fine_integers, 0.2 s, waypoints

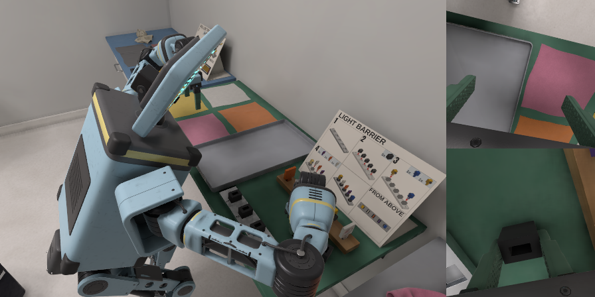R 487 -326 32, -1 -1 -100, 97 -22 -1, 44. L 346 236 284, 1 0 -100, 1 100 0, 110. Base. Camera 4 -721 830, 35 70 -62, 89 -45 0
48722,-32584,3216,-24553,-19590,279,4373,34570,23595,28378,115,31340,-73,11000,0,0,0

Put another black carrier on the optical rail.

48391,-32644,5842,-24463,-19762,229,3830,34607,23509,28424,-38,31409,-6,11000,0,-32,-2
